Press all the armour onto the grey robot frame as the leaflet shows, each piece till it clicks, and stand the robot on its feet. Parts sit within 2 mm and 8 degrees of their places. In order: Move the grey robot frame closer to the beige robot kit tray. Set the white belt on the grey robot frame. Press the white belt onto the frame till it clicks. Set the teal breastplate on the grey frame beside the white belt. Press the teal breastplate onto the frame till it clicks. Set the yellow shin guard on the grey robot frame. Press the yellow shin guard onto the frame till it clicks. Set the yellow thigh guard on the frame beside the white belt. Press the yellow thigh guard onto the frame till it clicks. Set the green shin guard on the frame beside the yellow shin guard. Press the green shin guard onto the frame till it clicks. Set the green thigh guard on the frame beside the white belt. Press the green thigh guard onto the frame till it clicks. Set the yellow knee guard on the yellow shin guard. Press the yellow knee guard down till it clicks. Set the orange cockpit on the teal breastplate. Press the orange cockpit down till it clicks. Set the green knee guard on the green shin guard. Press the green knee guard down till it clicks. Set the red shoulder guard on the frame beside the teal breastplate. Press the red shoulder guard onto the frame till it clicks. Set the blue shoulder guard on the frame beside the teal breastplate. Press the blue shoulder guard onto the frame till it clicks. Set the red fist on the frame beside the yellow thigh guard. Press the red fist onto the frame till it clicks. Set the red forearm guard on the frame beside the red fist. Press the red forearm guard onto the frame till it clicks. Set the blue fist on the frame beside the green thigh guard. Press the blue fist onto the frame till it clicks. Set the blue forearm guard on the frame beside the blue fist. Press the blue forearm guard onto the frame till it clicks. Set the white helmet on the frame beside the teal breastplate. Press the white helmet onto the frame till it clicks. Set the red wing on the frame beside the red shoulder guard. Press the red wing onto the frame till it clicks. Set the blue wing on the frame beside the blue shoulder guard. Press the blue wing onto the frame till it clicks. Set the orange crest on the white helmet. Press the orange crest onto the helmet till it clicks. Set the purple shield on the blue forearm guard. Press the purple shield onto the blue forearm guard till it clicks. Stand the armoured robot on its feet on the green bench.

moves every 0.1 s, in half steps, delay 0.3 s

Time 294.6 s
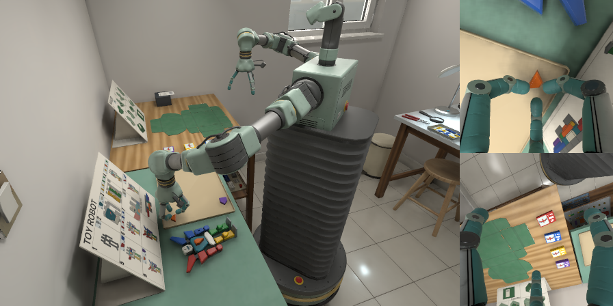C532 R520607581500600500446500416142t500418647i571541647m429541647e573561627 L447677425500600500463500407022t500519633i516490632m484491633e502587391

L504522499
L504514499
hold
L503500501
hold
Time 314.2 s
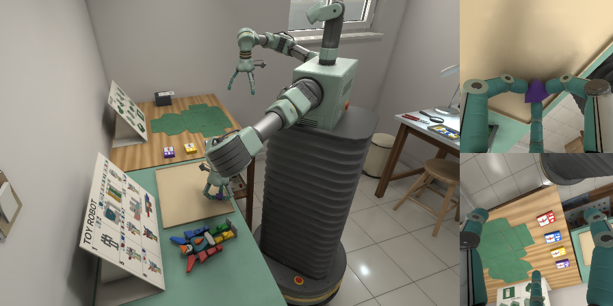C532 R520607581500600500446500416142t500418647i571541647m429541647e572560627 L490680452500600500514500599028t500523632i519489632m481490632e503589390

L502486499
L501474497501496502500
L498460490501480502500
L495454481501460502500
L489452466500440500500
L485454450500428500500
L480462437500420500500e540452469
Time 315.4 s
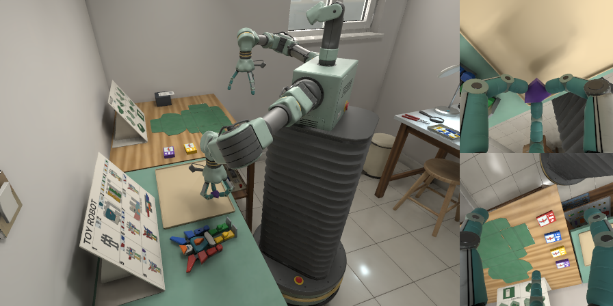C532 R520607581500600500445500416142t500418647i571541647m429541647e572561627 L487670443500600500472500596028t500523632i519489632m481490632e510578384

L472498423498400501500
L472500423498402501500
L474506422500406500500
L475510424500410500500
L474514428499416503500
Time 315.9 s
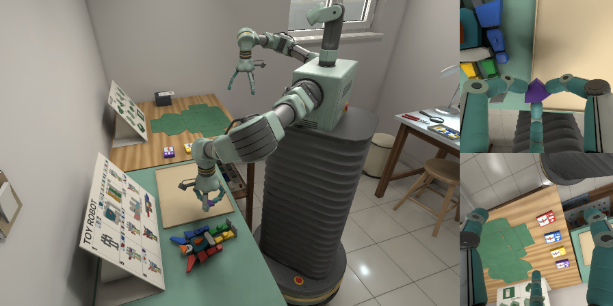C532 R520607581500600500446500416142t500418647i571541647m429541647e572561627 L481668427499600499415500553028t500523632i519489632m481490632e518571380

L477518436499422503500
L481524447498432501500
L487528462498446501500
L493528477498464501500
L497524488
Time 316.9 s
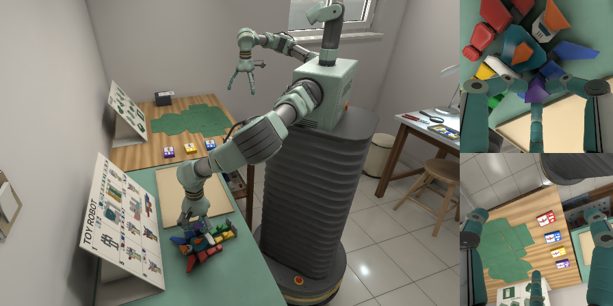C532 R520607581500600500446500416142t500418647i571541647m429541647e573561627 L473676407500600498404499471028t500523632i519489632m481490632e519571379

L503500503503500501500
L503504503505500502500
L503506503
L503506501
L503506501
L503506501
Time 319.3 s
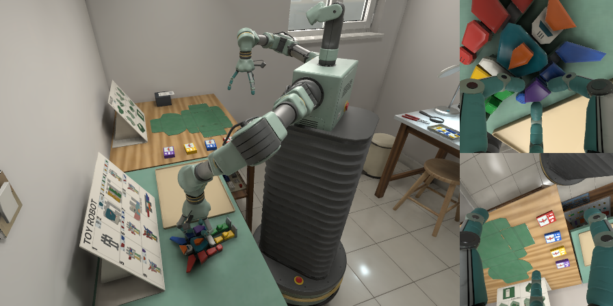C532 R520607581500600500446500416142t500418647i571541647m429541647e572561627 L473678407499600500404499471037t500527632i523487633m477487632e519572379

hold
hold
hold
Lt500496500i496502500m503502500
Lt500495500m504502500
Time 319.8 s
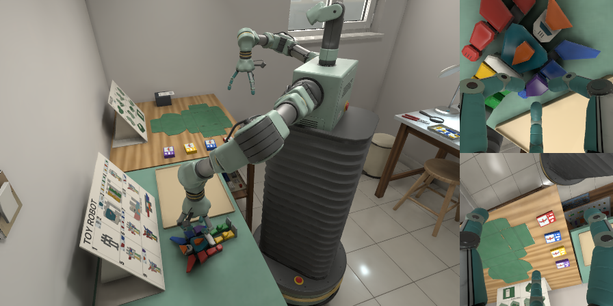C532 R520607581500600500445500416142t500418647i571541647m429541647e572561627 L474675407499600500404499470038t500527632i523487633m477486632e520570379

Li496502500m504502500
Lt500497500i496502500m504502500
Lt500497500i496502500m504502500
L502496499499500498500i496502500m504503500
Lt500497500i496503500m504503500
L503498501t500497500i496503500m504503500
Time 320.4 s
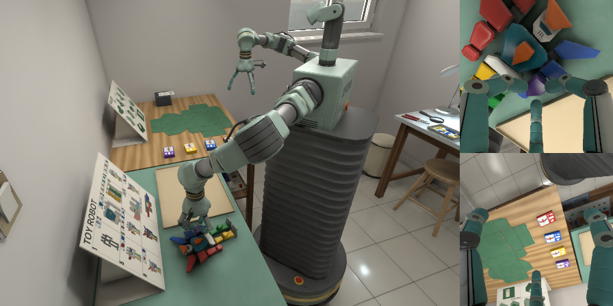C532 R520607581500600500446500416142t500418647i571541647m429541647e572561627 L474675407499600500404499471027t500521632i518489633m481489632e520570379

L503498501t500496500i496503500m504502500
Lt500496500i495502500m504502500
Lt500496500i495502500m504502500
Lt500496500i495502500m504502500
Lt500496500i496503500m504502500
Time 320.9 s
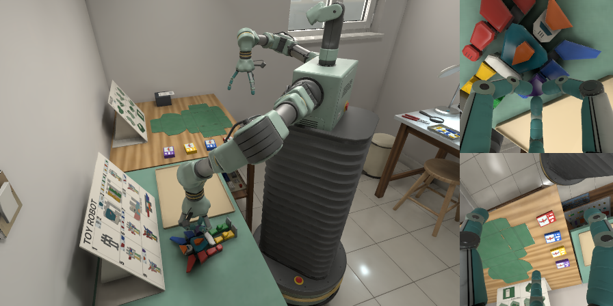C532 R520607581500600500446500416142t500418647i571541647m429541647e572561627 L474675407500600500404500470015t500517632i513493633m487492633e520571379

L503498501t500496500i496503500m504502500
L503502501t500496500i496503500m504503500
L503508501t500495500i496502500m504503500
L504516500t500495500m504502499
L504522500t500495500m504502499
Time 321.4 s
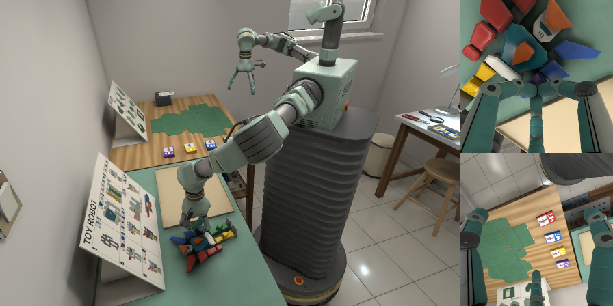C532 R520607581500600500446500416142t500418647i571541647m429541647e572561627 L474675407500600500404500470003t500511632i507496633m492495633e520571379

L504530500t500498498i495502497m504502497
L504534500t500492494i487507490m513507490
L504534500t500485488i479512481m520511481
L502530499t500483486i476513477m524513477
L502516499t500483488i477513479m523512479
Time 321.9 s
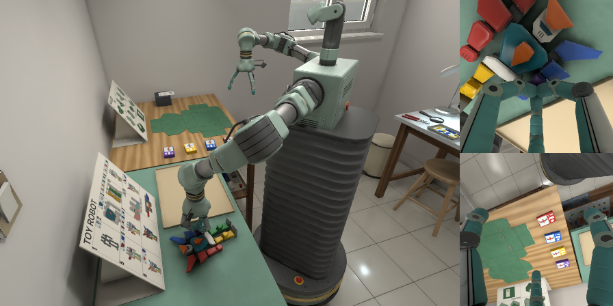C532 R521607582500600500446500416142t500418647i571541647m429541647e572561627 L474677407499600500404499470000t500508633i506497633m493496633e519571379

L502502499
L502488499t500484488
L502472499e516496492
L502454499t500484487e523490489
L504438500500500500500i477512477e524480491
L507448502m522512477e517484493
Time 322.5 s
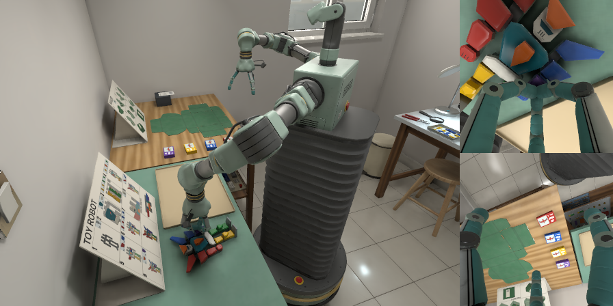C532 R520607582500600500446500416142t500418647i571541647m429541647e572561627 L474677407500600500404500470000t500507631i505498631m494498631e519571379

hold
L503486501
hold
hold
Lt500485488i479511480m520510480
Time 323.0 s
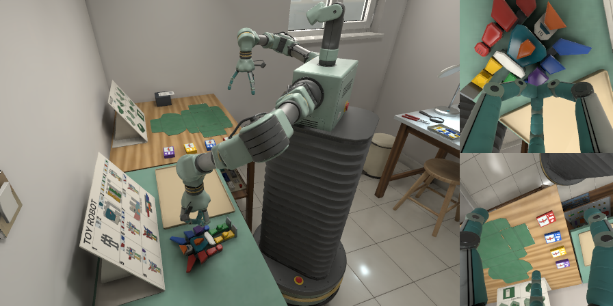C532 R521607581500600500445500416142t500418647i571541647m429541647e573561627 L474669407500600500404500471000t500507632i505498632m494498632e523569377

Lt500490491i484508486m515507486
Lt500494495i489505492m511504492
Lt500498498i494501496m505501496
L504496500t500501500i497499499m502499499
Lt500501499i498499499m501500499
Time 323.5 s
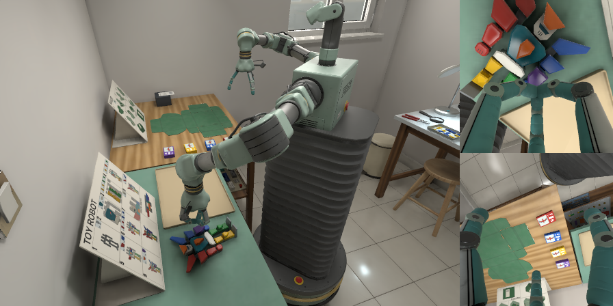C532 R520607581500600500446500416142t500418647i571541647m429541647e572561627 L474669407500600500404500471000t500507632i505498632m494498632e523569377

hold
Lt500499499m502501498
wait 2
Lt500499500i499500499m501500499
Lt500509507i508494508m492495508
Lt500531517i531481519m469481518
Lt500553518i552470518m452472517
Lt500557509i556468507m448470508
Lt500543499i537479498m460477498
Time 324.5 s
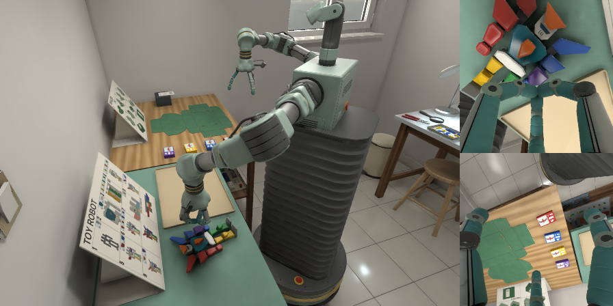C532 R520607581500600500446500416142t500418647i571541647m429541647e572560627 L474668407500600500404500471000t500509632i506497632m492497633e524568377

Lt500526495i522488494m477486495
Lm490494496
Lt500505498
Li502499499
L503496492500496500500
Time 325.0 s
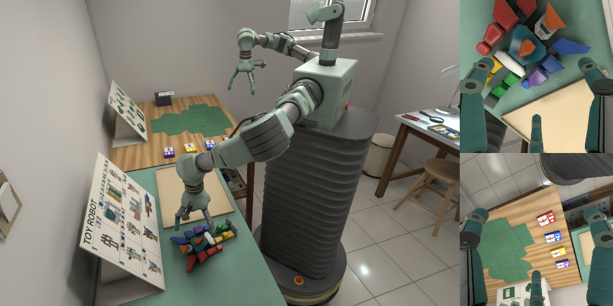C532 R520607581500600500446500416142t500418647i571541647m429541647e572561627 L474668407500600500404500471140t500578648i566461649m432461648e524568377

L508494467500484500500
L513494441500472500500t500499500
L518494426501460502500i499500500m501500500
L518496431501460502500
L512496453501470502500
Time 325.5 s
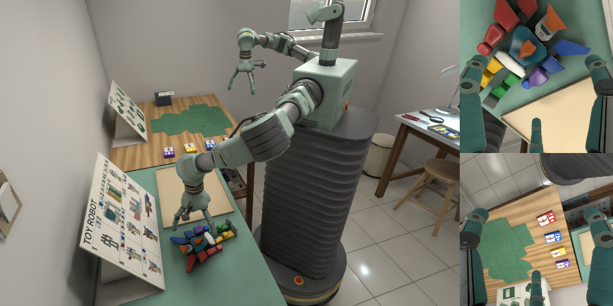C532 R520607581500600500445500416142t500418647i571541647m429541647e572561627 L474668407500600500405500470142t500583646i572459647m428459646e524568377

hold
L503496492
hold
hold
L503510501
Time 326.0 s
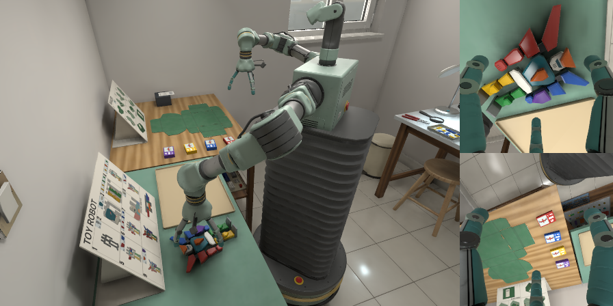C532 R521607581500600500446500416142t500418647i571541647m429541647e573561627 L476668395500600501414500449142t500582646i571459647m430459647e529565375

L503524501
L503538501
L503544501
L504540500
L503534501
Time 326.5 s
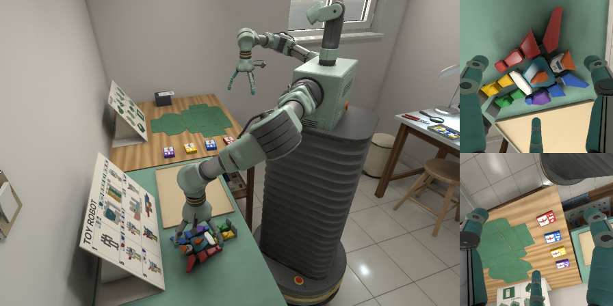C532 R520607581500600500445500416142t500418647i571541647m429541647e572561627 L477669394500600500414500448142t500582646i571459647m429459646e529566376

L502522499
L503514501
hold
hold
hold
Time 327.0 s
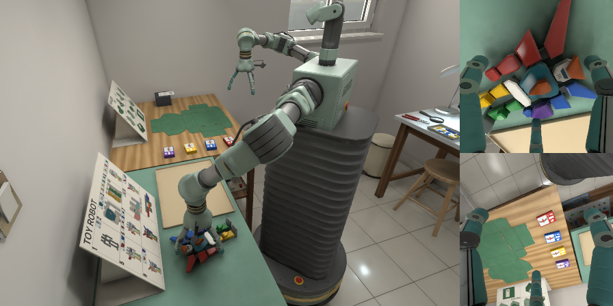C532 R520607581500600500446500416142t500418647i571541647m429541647e572561627 L476677394500600500414500448142t500582646i571459647m429459646e525569377

L502498499
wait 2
Lt500491500i493505500m507505500
Lt500487500i490506500m511506500
Lt500488500i490506500m510506500
Li498502500m503501500
Lt500501501i497502502m503502502
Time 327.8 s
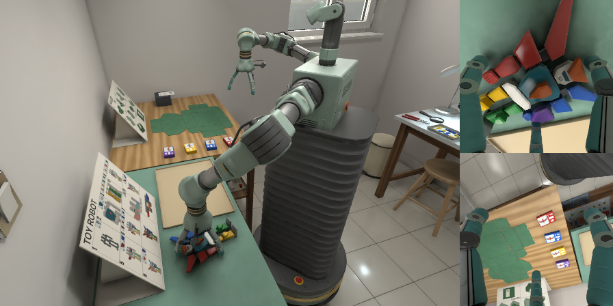C532 R520607581500600500445500416142t500418647i571541647m429541647e573561627 L476678394500600500414500448142t500580647i569460647m431460647e524570377

Lt500498503i492505504m509506504
Lt500496503i488507504m512508504
Lt500494502i489506503m511507503
Lt500491501i487507501m513507501
Li487506501
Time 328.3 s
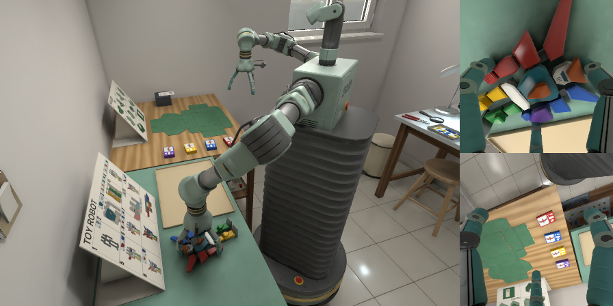C532 R520607581500600500446500416142t500418647i571541647m429541647e573561627 L476678394500600500414500448130t500573647i563463647m437463647e524570377

hold
Lm513507502
hold
hold
hold
hold
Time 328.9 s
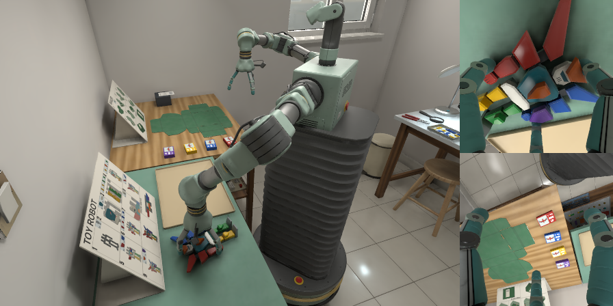C532 R520607581500600500446500416142t500418647i571541647m429541647e572561627 L476678394500600500414500448128t500571647i562464647m438464647e524570377

hold
hold
hold
Li487506502
hold
Lt500493501
hold
hold
hold
hold
hold
hold
hold
Li486506502
hold
hold
hold
Lm514507502
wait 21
Lm514506502
hold
hold
Lt500494501
hold
hold
Le486492508
Le477484513
Le472476517
Le472478517
Le474480517
Le474482517
Le476484516
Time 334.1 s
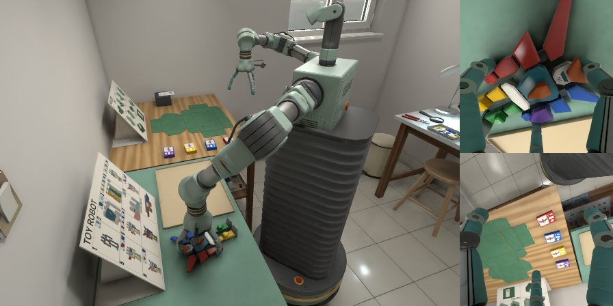C532 R520607581500600500446500416142t500418647i571541647m429541647e573561627 L476679394500600500414500448128t500572647i562464647m438464647e522567378

Le473480519
Le473482519
Le473484519
L503496501e472482522
Le472484522
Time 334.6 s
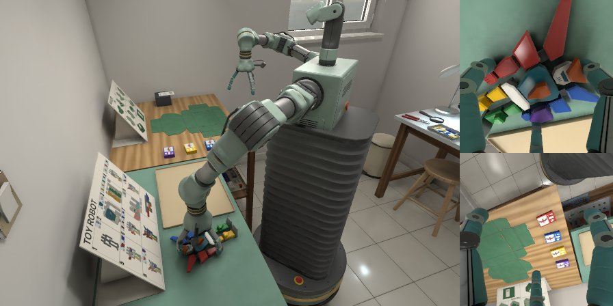C532 R520607581500600500446500416142t500418647i571541647m429541647e572560627 L476679394500600500414500448128t500572647i562464647m438464647e517563381

Le471484524
Le471486524
Le471486524
Le470486527
Le470486527
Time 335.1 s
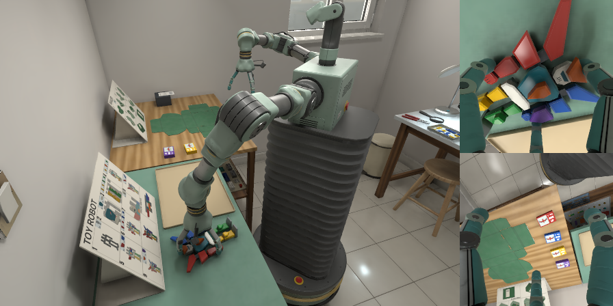C532 R520607581500600500446500416142t500418647i571541647m429541647e573561627 L476679394500600500414500448128t500572647i562464647m438464647e512559385

Le469488529
Lm515507503e469488529
Le470490529
Le470492529
Li485505502
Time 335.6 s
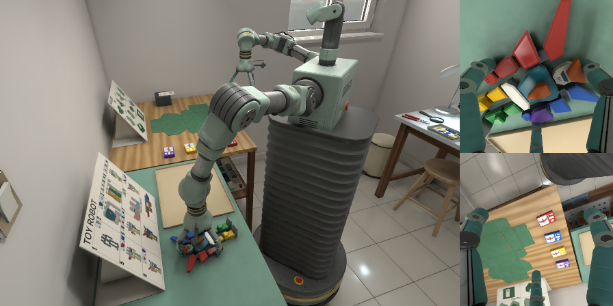C532 R520607581500600500445500416142t500418647i571541647m429541647e573561627 L476679394500600500414500448128t500572647i562464647m438464647e507555391

Le475496525
hold
L503494501e479494523
L503492501e487494516
L503486501e492492512
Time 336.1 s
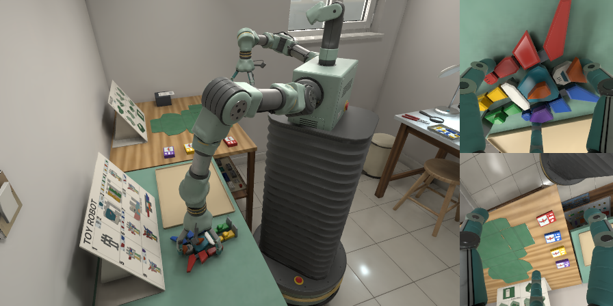C532 R520607581500600500446500416142t500418647i571541647m429541647e573560627 L476679394500600501414500448128t500572647i562464647m437465647e502553395

L503482501e498488507
L501478502497502503500m515506502e497484510
L500476506496504506500
L497476510493508509500
L494474513492510512500
